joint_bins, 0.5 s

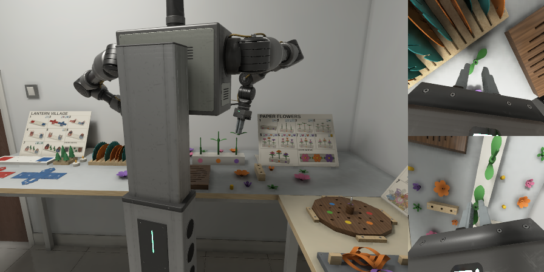R joints 97 21 -118 96 -57 14 35, 506 -139 188, -13 16 -98, 77 64 0, 13. L joints 64 64 -120 136 -39 -49 107, 269 319 68, 18 -11 -98, -52 -85 0, 28. Torso joints 854. Base. Camera -741 -369 474, 92 32 -24, 32 -95 -1

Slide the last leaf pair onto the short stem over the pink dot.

125 120 128 116 128 131 124 20 119 125 131 118 139 129 117 65 128 128 128 128
